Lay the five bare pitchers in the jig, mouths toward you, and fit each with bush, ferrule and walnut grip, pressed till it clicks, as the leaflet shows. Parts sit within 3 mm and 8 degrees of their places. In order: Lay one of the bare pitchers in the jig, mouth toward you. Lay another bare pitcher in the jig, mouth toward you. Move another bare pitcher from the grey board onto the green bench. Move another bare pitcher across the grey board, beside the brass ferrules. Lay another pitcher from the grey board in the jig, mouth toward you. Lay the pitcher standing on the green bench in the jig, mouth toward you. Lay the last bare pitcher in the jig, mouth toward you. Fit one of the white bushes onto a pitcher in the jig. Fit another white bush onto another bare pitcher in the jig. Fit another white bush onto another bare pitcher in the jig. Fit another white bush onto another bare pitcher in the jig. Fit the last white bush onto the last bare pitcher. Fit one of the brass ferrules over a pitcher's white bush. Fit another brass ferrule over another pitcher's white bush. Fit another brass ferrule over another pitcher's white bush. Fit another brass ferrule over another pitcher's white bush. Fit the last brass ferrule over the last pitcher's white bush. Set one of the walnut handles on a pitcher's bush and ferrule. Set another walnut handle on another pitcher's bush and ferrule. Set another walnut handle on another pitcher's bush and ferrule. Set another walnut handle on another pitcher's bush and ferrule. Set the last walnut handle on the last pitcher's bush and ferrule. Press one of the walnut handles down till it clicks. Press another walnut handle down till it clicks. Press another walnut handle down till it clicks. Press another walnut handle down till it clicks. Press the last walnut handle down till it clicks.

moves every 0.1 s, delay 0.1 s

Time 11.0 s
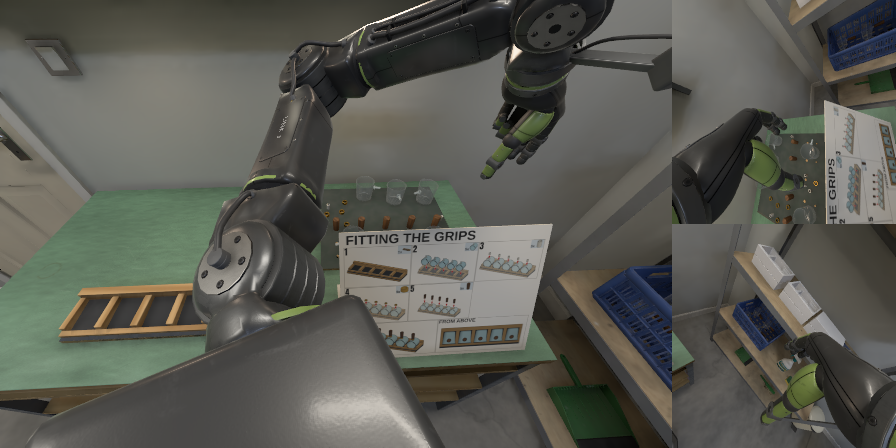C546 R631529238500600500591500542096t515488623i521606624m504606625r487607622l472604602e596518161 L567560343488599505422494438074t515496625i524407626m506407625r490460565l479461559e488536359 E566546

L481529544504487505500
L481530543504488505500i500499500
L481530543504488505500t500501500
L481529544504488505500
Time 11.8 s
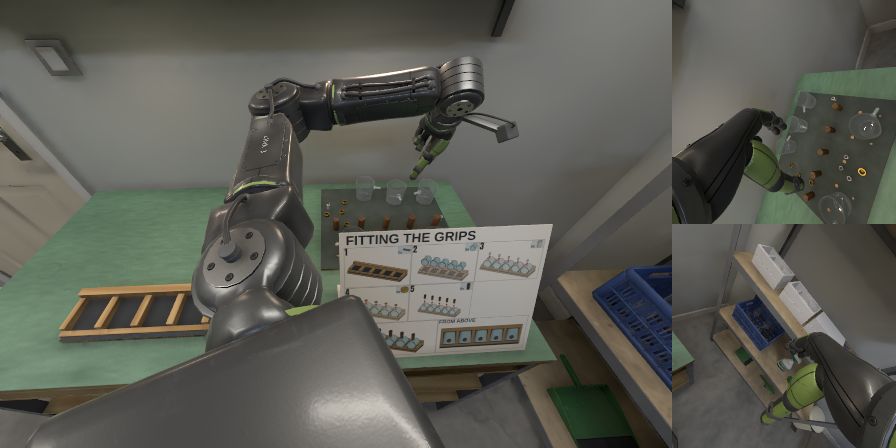C546 R631529238500600500591500542096t515488623i521606624m504606625r487607622l472604602e596518161 L549588383470595507452491413080t515501624i524405625m506406625r490460567l479461560e475548361 E566546

L482529544504488505500
L481529544504488505500
L481529544505488504500
L482530544505488504500
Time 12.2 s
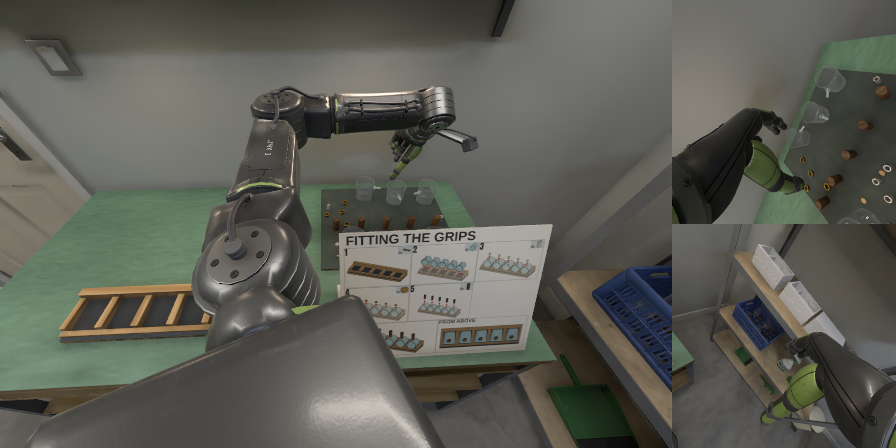C546 R631529238500600500591500542096t515488623i521606624m504606625r487607622l472604602e596518161 L540601403461592506470493405080t515501624i524405625m506406625r490460567l479461560e477551361 E566546

L483530543504488505500e519505500
L483529542504488505500e525505501
L484526541504488504500
L487525534504490503500
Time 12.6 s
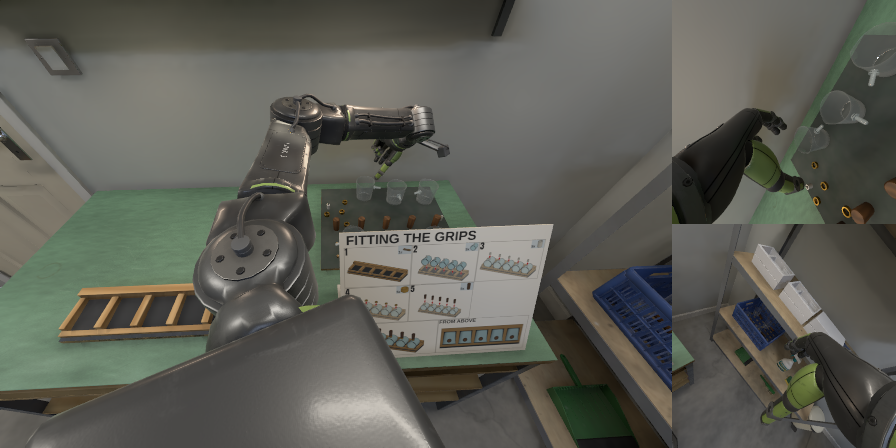C546 R631529237500600500591500542096t515488623i521606624m504606625r487607622l472604602e596518161 L532615423453588502489497401080t515501624i524405625m506406625r490460567l479461560e487554361 E566546

L491526523503494502500
L496522512502497501500
L499515504
L500509499
